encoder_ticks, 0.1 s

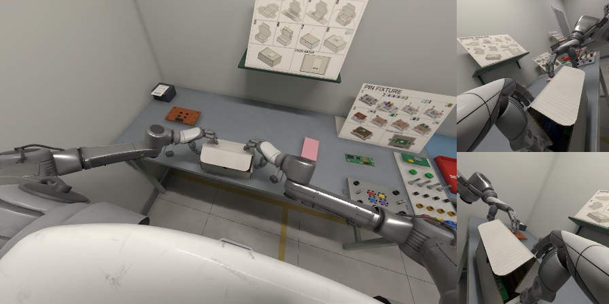R joints 34 40 -74 111 -3 -27 68, 529 35 939, 14 45 -88, 67 61 42, 76, tips 11 5 134, 25 96 136, 6 97 135, -12 98 132. L joints 15 66 -51 101 -38 14 101, 529 243 933, 16 -42 -89, -69 60 -41, 75, tips 11 -5 134, 25 -96 135, 6 -97 135, -11 -97 132. Torso joints 854. Base. Head 16 55. Camera 126 23 1541, 55 16 -82, 28 -96 0
2439,2506,1211,3312,2011,1739,2820,76,11,5,134,25,96,136,6,97,135,-12,98,132,2216,2799,1469,3192,1613,2208,3199,75,11,-5,134,25,-96,135,6,-97,135,-11,-97,132,854,0,0,2048,2236,2673

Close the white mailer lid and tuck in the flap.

2327,2476,1287,3362,1920,1658,2867,76,11,5,133,25,96,136,6,97,135,-12,98,132,2216,2800,1469,3191,1613,2208,3199,74,11,-6,134,25,-94,135,6,-97,135,-11,-97,131,854,0,0,2048,2235,2673
